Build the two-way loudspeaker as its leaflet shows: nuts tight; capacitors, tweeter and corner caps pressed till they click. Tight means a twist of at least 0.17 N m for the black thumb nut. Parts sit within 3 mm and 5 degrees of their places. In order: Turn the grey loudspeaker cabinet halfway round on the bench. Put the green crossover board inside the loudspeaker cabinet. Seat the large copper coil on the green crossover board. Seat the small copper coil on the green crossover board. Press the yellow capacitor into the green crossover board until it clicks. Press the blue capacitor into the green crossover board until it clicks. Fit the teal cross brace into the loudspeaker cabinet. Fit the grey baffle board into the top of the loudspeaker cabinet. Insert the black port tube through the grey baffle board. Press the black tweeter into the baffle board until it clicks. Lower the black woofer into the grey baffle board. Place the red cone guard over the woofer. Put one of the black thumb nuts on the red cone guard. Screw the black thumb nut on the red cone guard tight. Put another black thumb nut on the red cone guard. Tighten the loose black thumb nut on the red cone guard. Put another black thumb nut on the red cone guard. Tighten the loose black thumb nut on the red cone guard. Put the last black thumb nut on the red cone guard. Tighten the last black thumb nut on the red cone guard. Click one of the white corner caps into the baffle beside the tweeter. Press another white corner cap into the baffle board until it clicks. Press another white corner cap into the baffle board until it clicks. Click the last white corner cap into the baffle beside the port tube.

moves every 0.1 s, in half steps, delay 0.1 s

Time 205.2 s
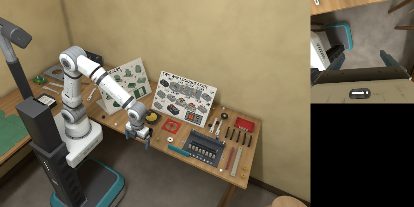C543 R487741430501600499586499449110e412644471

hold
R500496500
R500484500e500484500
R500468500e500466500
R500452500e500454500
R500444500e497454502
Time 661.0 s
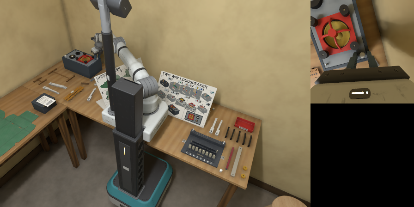C543 R381774683475595520563500578031e444692596

R508450497500498500500
R525436487
R549428472500496500500
R571428458499496498500
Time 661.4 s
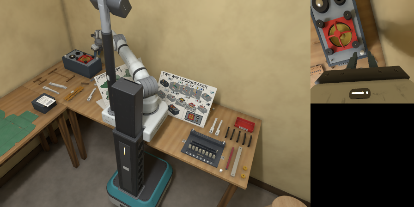C543 R384763682475595520562500578031e447678593

R585438450499496498500
R593450447498494497500
R594456446498494497500
R596460445496494498500
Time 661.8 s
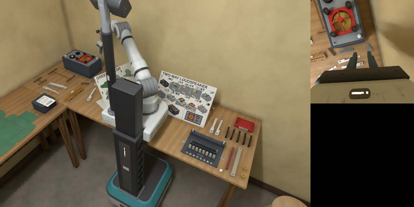C543 R402751672475595519559500581031e458655585

R597464443497494500500
R599468442498494497500
R599470442498494497500
R597470443498494497500
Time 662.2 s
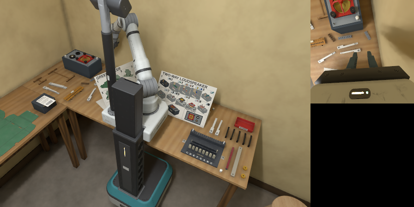C543 R422744660475595517556500583031e470639575

R599472445498494497500
R599472442498494497500
R599474442498492497500
R599474442498492497500
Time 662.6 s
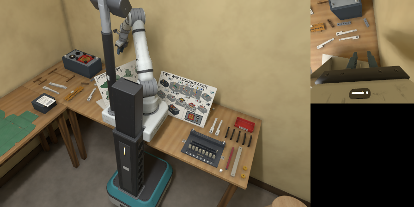C543 R442738648476596515552500585031e481629565

R599476442498492497500
R598476441498492497500
R599476439498492497500
R601478441498492497500
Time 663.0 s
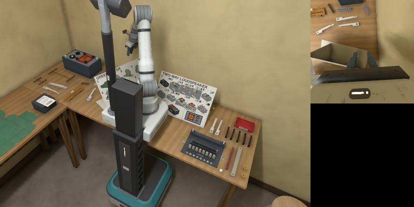C543 R463733636477596513547500588031e490622553

R601478441496490495500
R598480441496490495500
R599480439496490495500
R599482439498490497500
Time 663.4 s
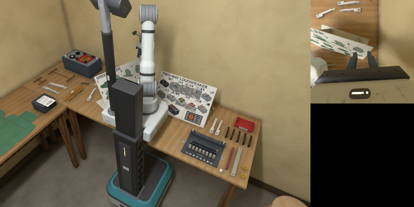C543 R483729624478597510541500591031e496617541

R599482439498490497500
R599484439498490494500
R601484438498488494500
R602484440498488494500
